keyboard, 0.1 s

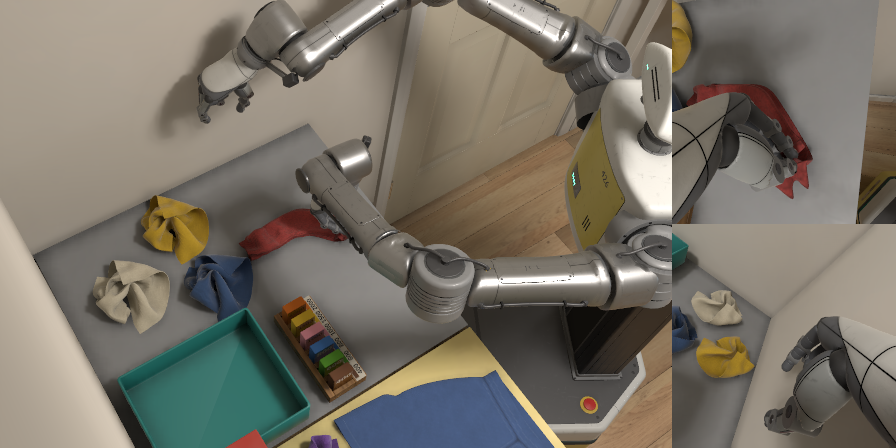R -149 1222 998, -6 99 12, -92 0 -39, 34, tips 13 16 134, 16 86 136, 7 47 80, -11 43 72. L 110 1463 910, 50 86 -12, 83 -51 -21, 0, tips 18 -46 133, 25 -59 136, 6 -58 134, -11 -54 131. Base. Camera 1504, 5 85 52, 100 -6 0

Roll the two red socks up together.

R> x1 L> a3 w1 k1 l2
